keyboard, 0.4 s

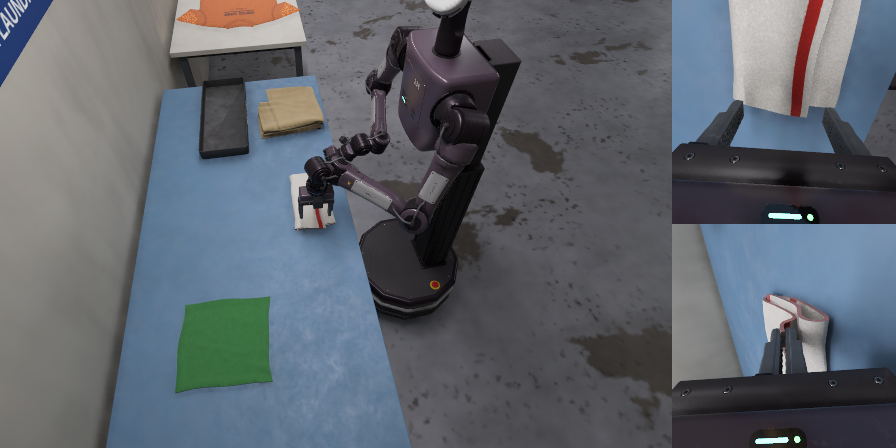R -79 1065 1062, -83 53 -16, 52 85 10, 3. L -72 1037 833, -8 100 -1, 98 8 18, 88. Base. Camera 1105, 0 80 60, 100 0 0

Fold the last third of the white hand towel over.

R> z2 L> d17 r7 s5 k2 j8 x25
